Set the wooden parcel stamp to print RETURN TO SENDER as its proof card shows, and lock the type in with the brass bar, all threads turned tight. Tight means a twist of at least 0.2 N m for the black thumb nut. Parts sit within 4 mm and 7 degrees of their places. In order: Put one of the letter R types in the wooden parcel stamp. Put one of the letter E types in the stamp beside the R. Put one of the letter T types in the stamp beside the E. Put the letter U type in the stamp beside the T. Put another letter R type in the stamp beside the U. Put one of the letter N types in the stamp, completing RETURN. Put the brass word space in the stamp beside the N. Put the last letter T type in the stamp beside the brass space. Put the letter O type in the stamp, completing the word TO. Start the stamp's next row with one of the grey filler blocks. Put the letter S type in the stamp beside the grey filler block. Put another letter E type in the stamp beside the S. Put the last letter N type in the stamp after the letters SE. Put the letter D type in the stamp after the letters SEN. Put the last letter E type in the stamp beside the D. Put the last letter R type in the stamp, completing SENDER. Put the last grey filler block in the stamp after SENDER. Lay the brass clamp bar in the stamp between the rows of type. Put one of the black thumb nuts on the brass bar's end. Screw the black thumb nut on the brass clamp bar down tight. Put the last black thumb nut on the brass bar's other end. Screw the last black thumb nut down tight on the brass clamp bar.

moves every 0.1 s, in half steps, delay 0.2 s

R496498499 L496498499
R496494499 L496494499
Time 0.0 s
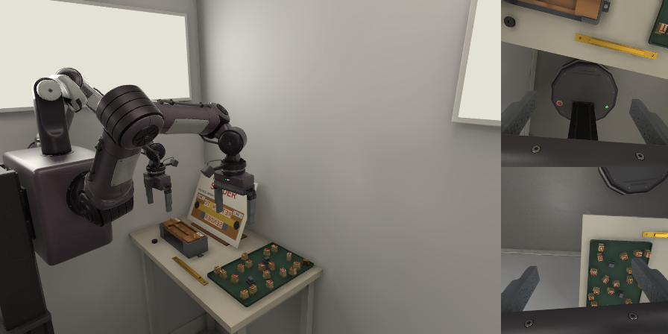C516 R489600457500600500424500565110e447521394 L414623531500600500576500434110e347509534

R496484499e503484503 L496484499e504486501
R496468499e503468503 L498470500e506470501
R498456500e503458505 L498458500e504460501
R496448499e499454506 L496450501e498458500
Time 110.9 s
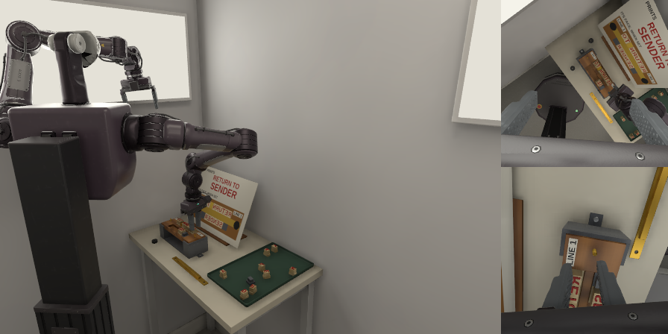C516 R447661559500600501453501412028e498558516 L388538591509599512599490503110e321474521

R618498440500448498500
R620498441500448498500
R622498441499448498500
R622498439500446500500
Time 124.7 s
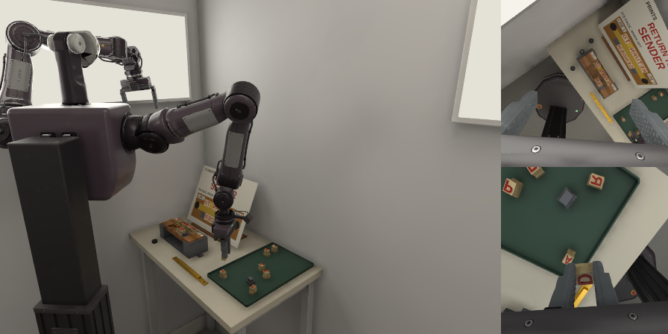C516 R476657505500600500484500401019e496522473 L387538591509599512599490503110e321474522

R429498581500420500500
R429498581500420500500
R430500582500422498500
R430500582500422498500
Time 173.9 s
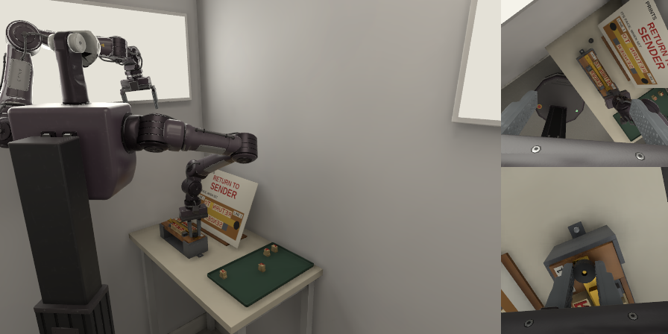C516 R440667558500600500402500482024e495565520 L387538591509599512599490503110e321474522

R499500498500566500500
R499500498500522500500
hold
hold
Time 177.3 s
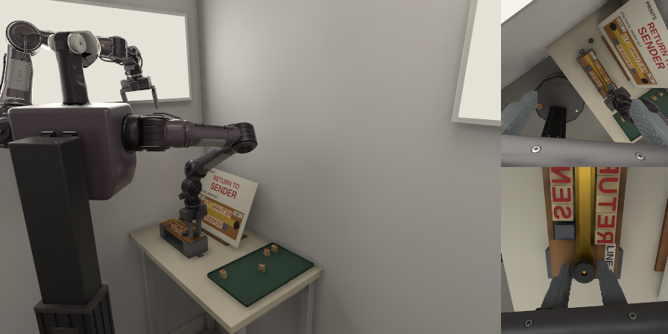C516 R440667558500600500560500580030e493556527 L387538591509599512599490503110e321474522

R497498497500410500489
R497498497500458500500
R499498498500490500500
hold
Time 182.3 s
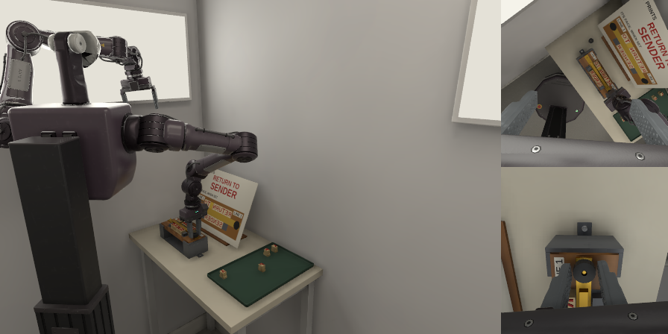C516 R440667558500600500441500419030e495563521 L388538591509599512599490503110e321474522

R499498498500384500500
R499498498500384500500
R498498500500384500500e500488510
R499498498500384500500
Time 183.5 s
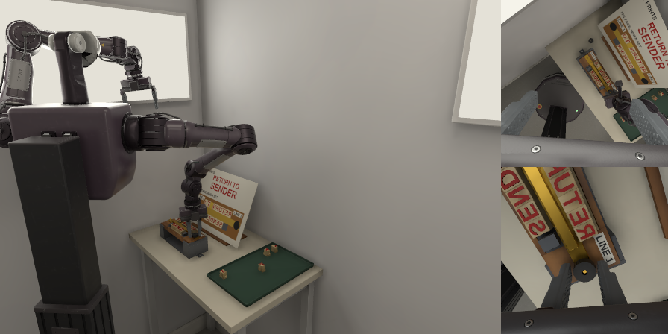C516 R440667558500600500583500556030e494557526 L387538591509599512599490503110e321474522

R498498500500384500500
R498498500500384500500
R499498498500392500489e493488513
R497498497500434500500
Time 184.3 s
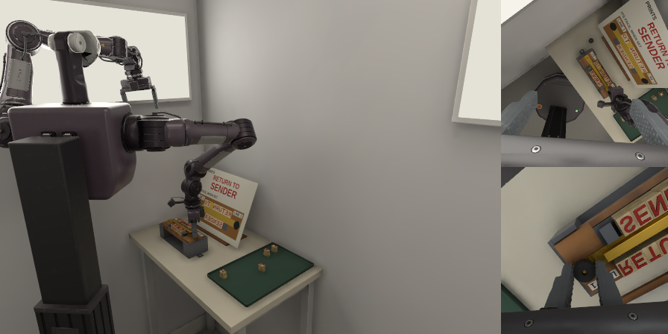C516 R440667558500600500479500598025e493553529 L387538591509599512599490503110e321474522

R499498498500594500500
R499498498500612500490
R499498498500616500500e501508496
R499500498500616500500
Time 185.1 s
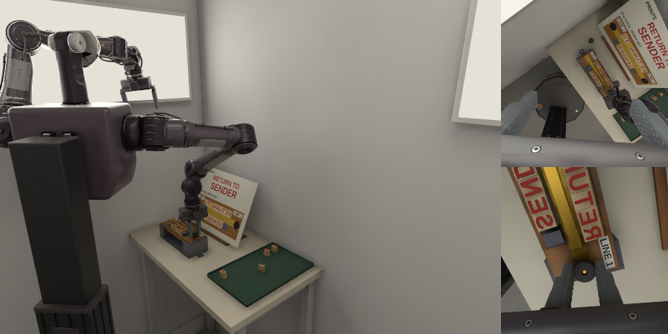C516 R440667558500600500596500529025e494557526 L387538591509599512599490503110e321474522

R499500498500618500500
R499500498500616500500
R499500498500616500500e500504498
R499500498500616500500
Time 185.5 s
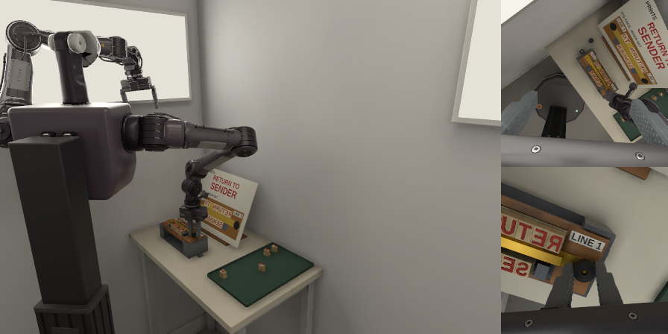C516 R440667558500600500588500453025e494559525 L387538591509599512599490503110e321474522

R499500498500616498500
R499500498500616498500
R499500498500616500500
R499500498500618500500
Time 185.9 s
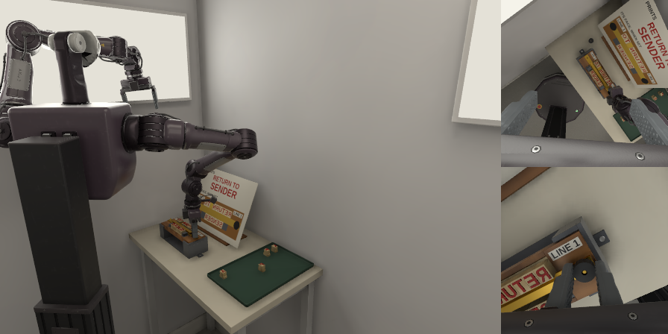C516 R440667558500600500508500400025e494561523 L388538591509599512599490503110e321474522

R499500498500618500500e498506500
R499500498500616500500
R499500498500616500500
R499500498500616500500
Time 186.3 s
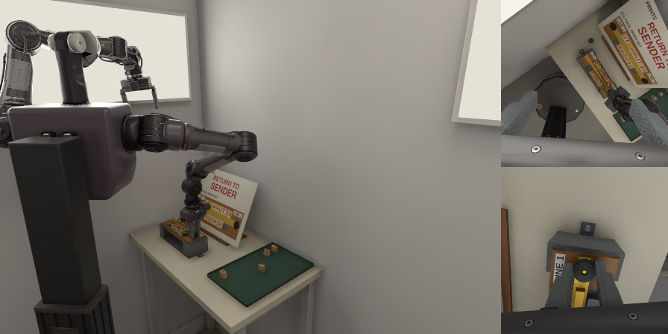C516 R440667558500600500427500432025e495563521 L387538591509599512599490503110e321474522

R499500498500616498500
R499500498500616498500e498506501
R499500498500608500500
R499500498500568500500
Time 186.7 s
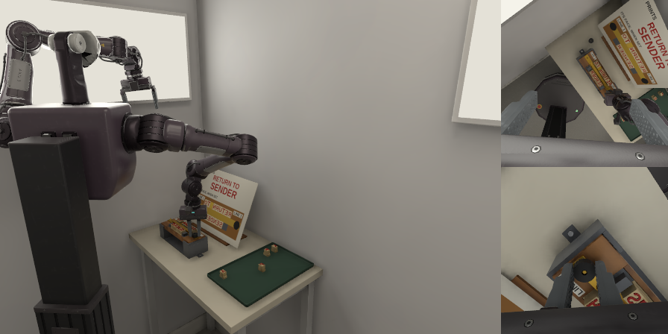C516 R440667558500600500400500503025e495565520 L388538591509599512599490503110e321474522

hold
hold
R499500498500500498500
hold
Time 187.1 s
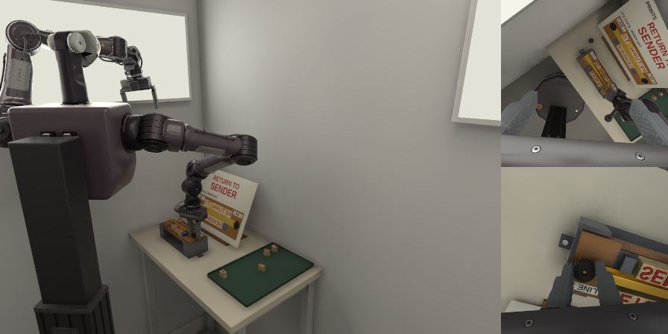C516 R440667558500600500410500544025e495565519 L387538591509599512599490503110e321474522

hold
R499500498500500500510
R499500498500500500506
hold
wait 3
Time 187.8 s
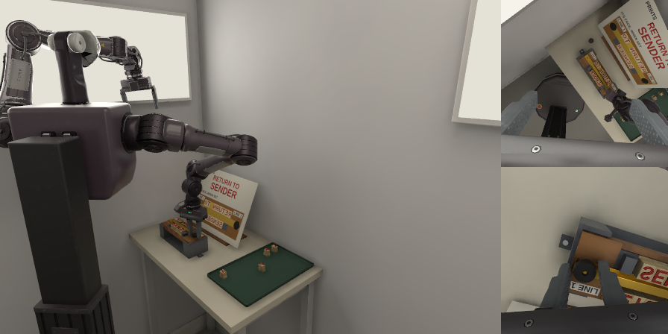C516 R440667558500600500410500544031e495565519 L388538591509599512599490503110e321474522

R496498499500490500500
R496496499500450500500
R498496500500406498500
R498498500500388500500e500490510
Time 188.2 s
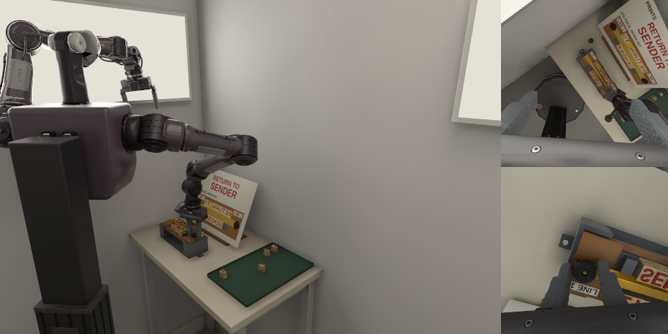C516 R440667558500600500407500536031e495565519 L388538591509599512599490503110e321474522

R499500498500384500500
R499498498500384500500
R499498498500384500500
R498498500500384500500e500490510
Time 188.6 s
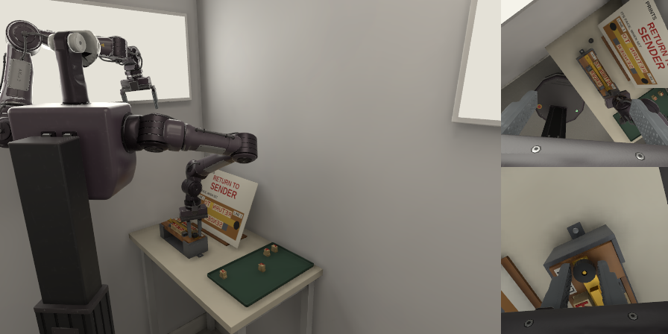C516 R440667558500600500411500453031e495564521 L388538591509599512599490503110e321474522

R498498500500384500500
R499498498500384500500
R499498498500384500500
R499498498500384500500e497488512
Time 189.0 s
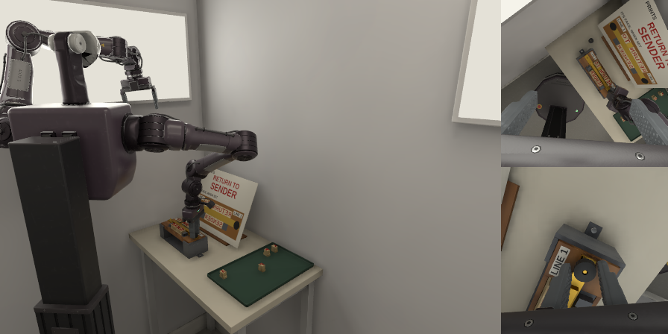C516 R440667558500600500481500402031e494562522 L388538591509599512599490503110e321474522

R499498498502384500500
R498498500502382500500
R499498498500384498500
R498498500500384498500
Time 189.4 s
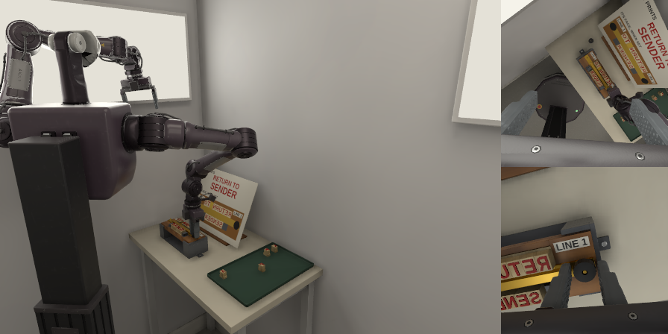C516 R440667558500600500573500432031e494560524 L388538591509599512599490503110e321474522

R499498498500384500500e495488513
R499498498500384500500
R496498499500384500500
R497498497500384500500
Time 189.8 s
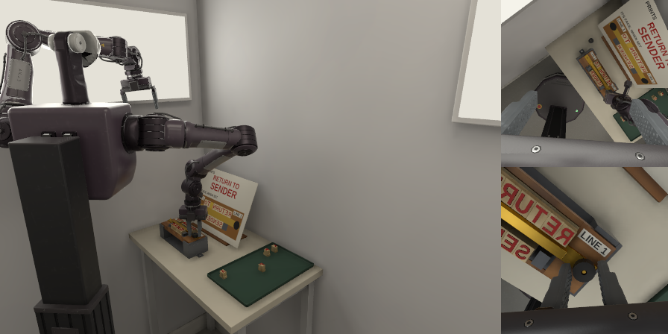C516 R440667558500600500600500503031e494558525 L388538591509599512599490503110e321474522

R499498498500384500500e495488511
R499498498500384500500
R498498500500384500500
R499498498500384500500
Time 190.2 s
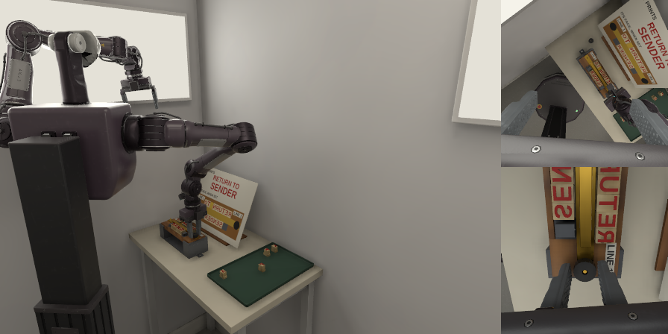C516 R440667558500600500551500586031e493555527 L388538591509599512599490503110e321474522

R499498498500392500488e495488511
R499498498500432500500
hold
hold
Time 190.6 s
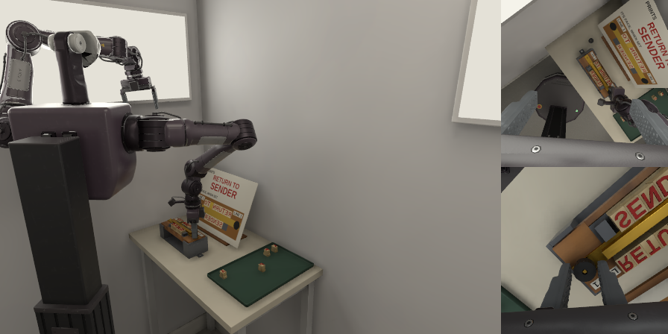C516 R440667558500600500480500598028e493553529 L388538591509599512599490503110e321474522

R499498498500508500500
R499498498500550500500
R499498498500594500500
R499498498500612500490
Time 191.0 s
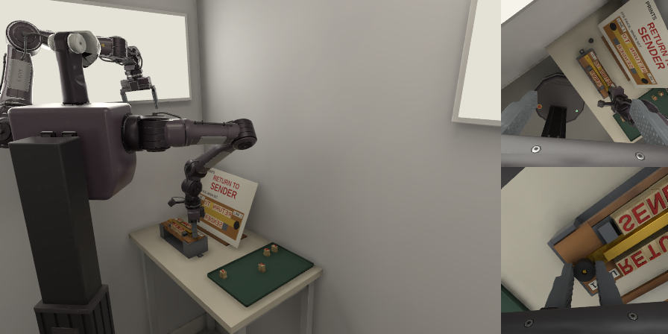C516 R440667558500600500486500599025e493553529 L387538591509599512599490503110e321474522

R499500498500616500500e499510498
R499500498500618500500
R499500498500616500500
R499500498500616500500
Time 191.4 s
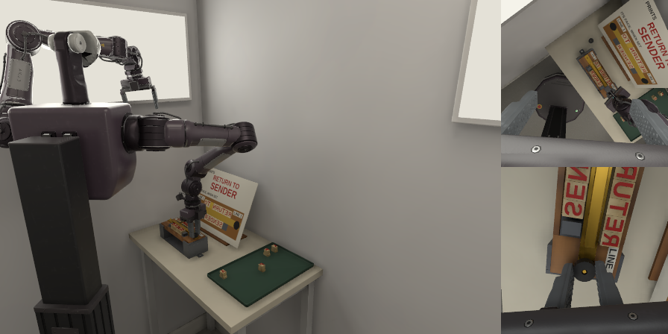C516 R440667558500600500566500575025e493555527 L387538591509599512599490503110e321474522

R499500498500616500500e500506498
R499500498500616500500
R499500498500616500500
R499500498500616500500
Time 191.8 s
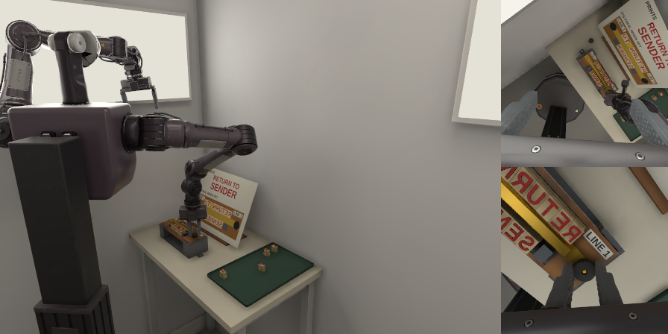C516 R440667558500600500599500484025e494558525 L387538591509599512599490503110e321474522

R499500498500616500500
R499500498500616500500e498506500
R499500498500616500500
R499500498500616500500
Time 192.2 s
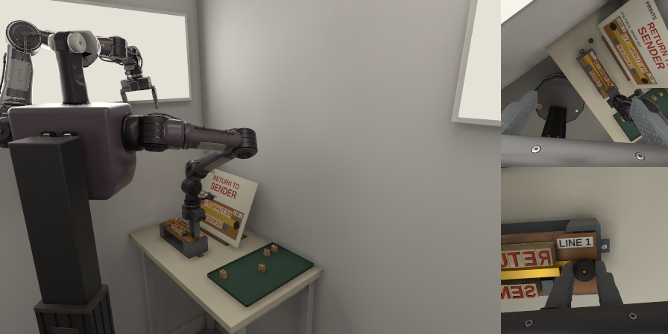C516 R440667558500600500559500419025e494560524 L388538591509599512599490503110e321474522

R499500498500618500500
R499500498500618498500
R499500498500616498500e500508498
R499500498500616500500
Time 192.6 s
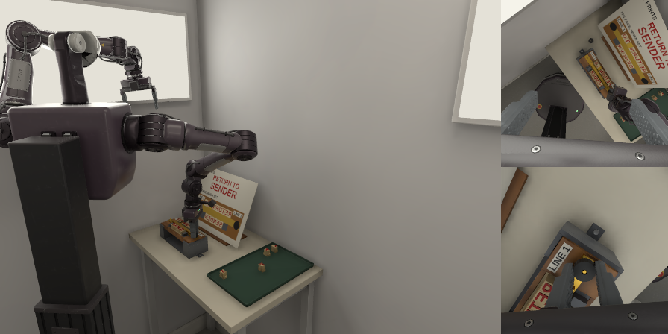C516 R440667558500600500463500407025e494562522 L388538591509599512599490503110e321474522

R499500498502616500500
R499500498500616498500e500506498
R499500498500616498500
R499500498500616498500
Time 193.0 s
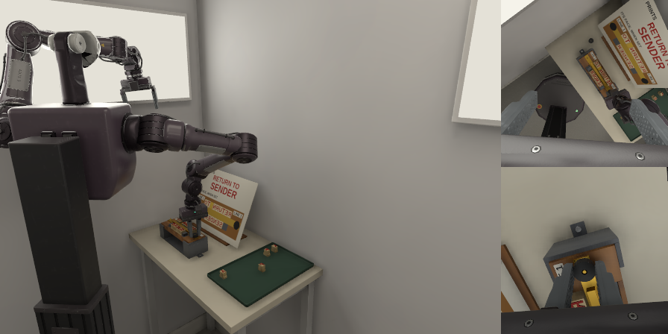C516 R440667558500600500408500460025e495564521 L387538591509599512599490503110e321474522

R499500498500608498500
R499500498500568498500
hold
hold
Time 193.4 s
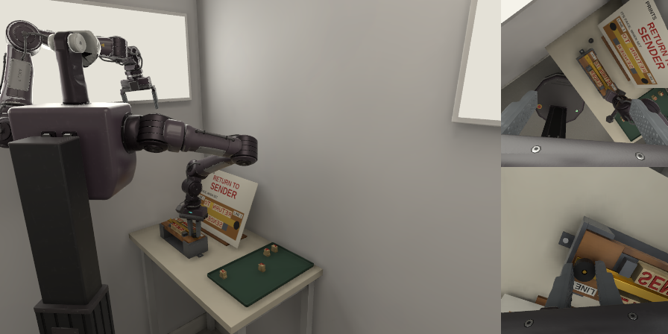C516 R440667558500600500409500542025e495566519 L388538591509599512599490503110e321474522

R499500498500500500500
hold
hold
R499500498500500500510
R499500498500500500506
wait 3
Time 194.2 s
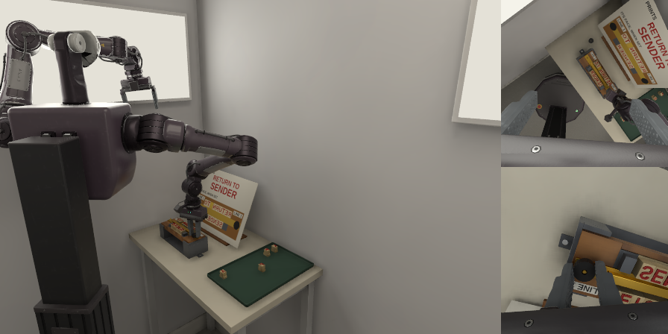C516 R440667558500600500410500544030e495566519 L387538591509599512599490503110e321474522

hold
R496498499500492500500
R496498499500450498500e497494512
R498498500500406498500
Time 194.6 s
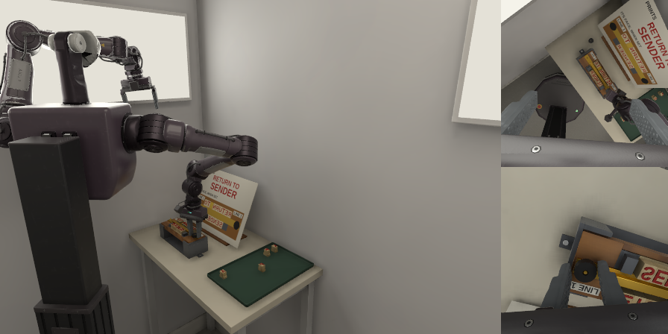C516 R440668558500600500410500543031e495566519 L388538591509599512599490503110e321474522

R498496500500386500500
R499498498500384500500
R499498498500384500500e500490508
R499498498500384500500
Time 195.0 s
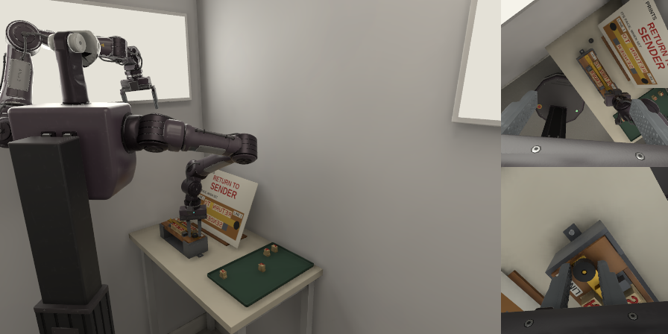C516 R440667558500600500407500464031e495564520 L387538591509599512599490503110e321474522

R498498500500384500500
R499498498500384498500
R499498498500384498500e497490512
R499498498500384500500
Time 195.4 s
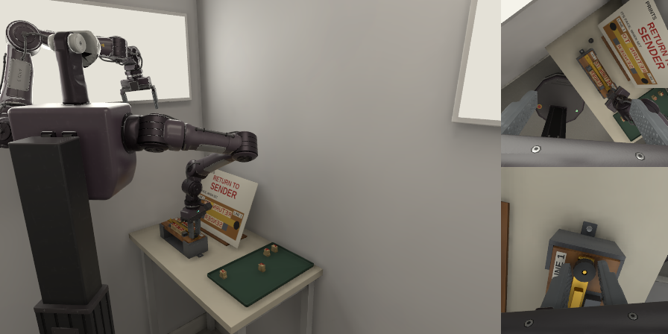C516 R440667558500600500460500408031e495563522 L388538591509599512599490503110e321474522

R498498500500384500500
R499498498500384500500
R499498498500384500500e498490510
R498498500500384500500
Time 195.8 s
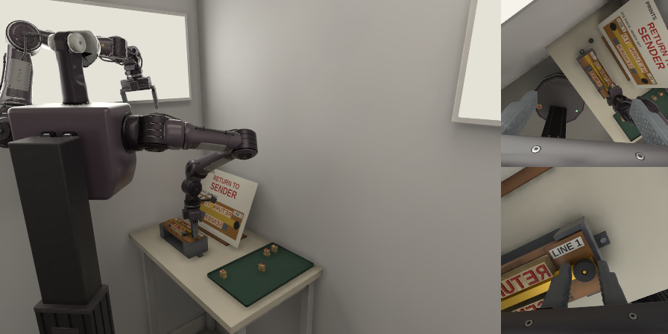C516 R440667558500600500546500411031e494561523 L387538591509599512599490503110e321474522

R498498500500384500500
R499498498500384500500
R497498497500384500500e497488512
R497498497500384500500
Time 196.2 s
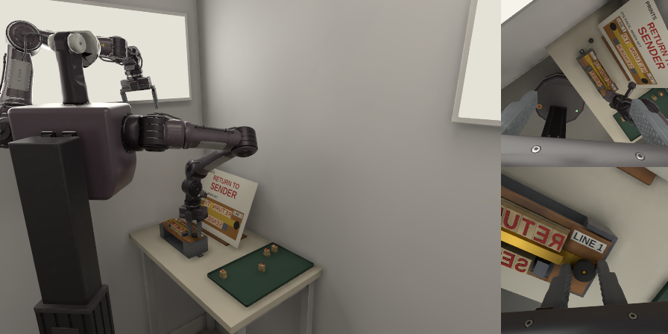C516 R440667558500600500598500481031e494559525 L387538591509599512599490503110e321474522

R498498500500382500500
R499498498500384500500e497486512
R499498498500384500500
R498498500500384500500
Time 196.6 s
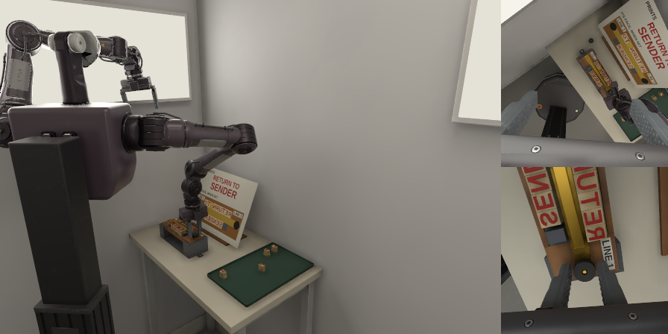C516 R440667558500600500576500565031e494557526 L388538591509599512599490503110e321474522

R499498498500384500500
R499498498500392500488
R497498497500434500500
R497498497500478500500
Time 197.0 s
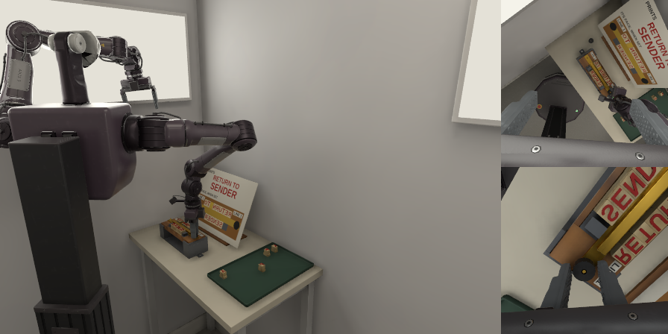C516 R440667558500600500498500600031e493554528 L387538591509599512599490503110e321474522

R499498498500496500500
hold
hold
R500498498500508500500
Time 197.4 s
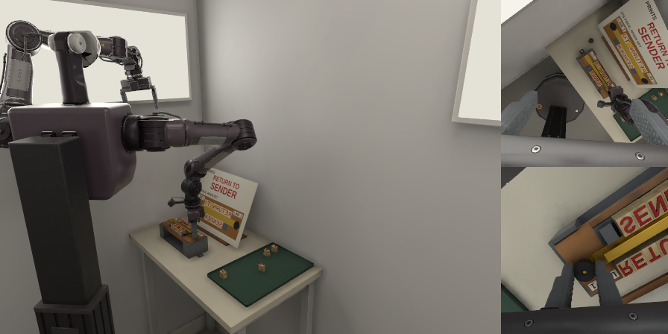C516 R440667558500600500478500598024e493554529 L387538591509599512599490503110e321474522

R500498498500550500500e500500500
R499498498500594500490
R499498498500614500500
R499498498500616500500
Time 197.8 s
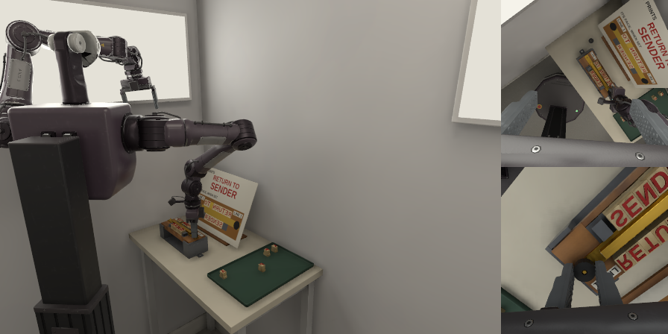C516 R440667558500600500516500599024e493554528 L387538591509599512599490503110e321474522

R499498498500616500500
R499498498500618500500e500506498
R499498498500618500500
R499498498500616500500
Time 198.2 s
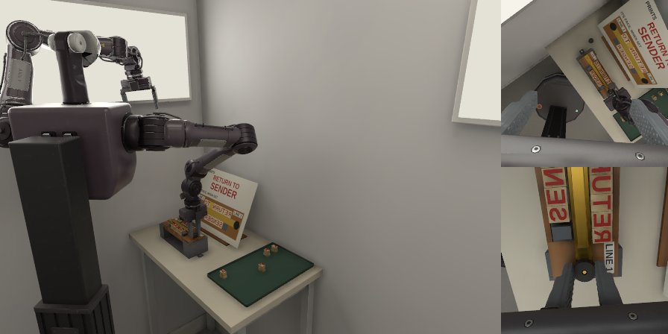C516 R440667558500600500581500559024e494557526 L388538591509599512599490503110e321474522

R499498498500616500500
R499498498500616500500
R499498498500616500500e500504498
R499498498500616500500
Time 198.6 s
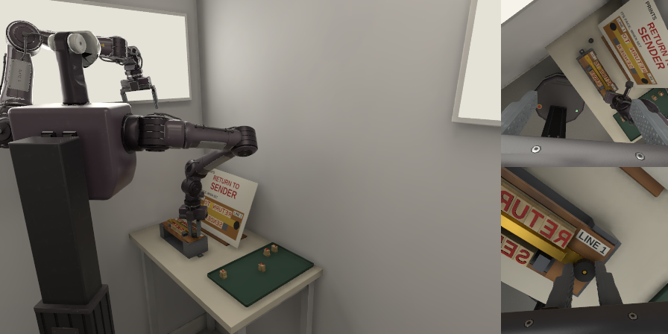C516 R440667558500600500593500463024e494559524 L388538591509599512599490503110e321474522

R497498497500616500500
R497498497500616500500
R499498498500618500500
R499498498500618500500e501506496
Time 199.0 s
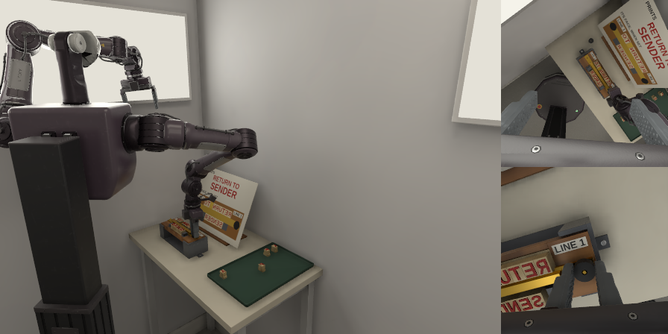C516 R440667558500600500529500404024e494561523 L388538591509599512599490503110e321474522

R499498498500616500500
R498498500500616500500
R498498500500618500500
R498498500500618498500e498506501
